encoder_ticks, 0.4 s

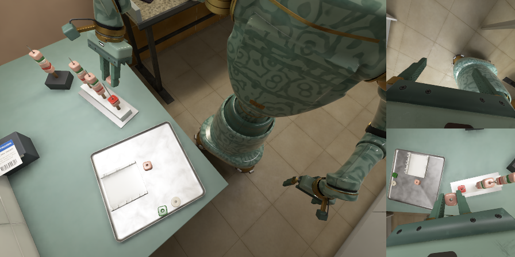R joints 98 93 -77 132 107 -94 -106, 436 -401 980, 43 -3 -90, -9 -100 -1, 28. L joints -9 34 -4 124 71 -120 62, 305 323 674, 0 0 -100, 0 -100 0, 110. Torso joints 248. Base. Camera 606 -28 1413, -37 -19 -91, -54 84 5
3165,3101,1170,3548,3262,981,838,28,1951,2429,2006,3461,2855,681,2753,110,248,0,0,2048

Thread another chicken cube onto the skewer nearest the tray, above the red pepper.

3147,3116,1164,3466,3249,1033,724,20,1951,2429,2006,3461,2855,681,2753,110,248,0,0,2048
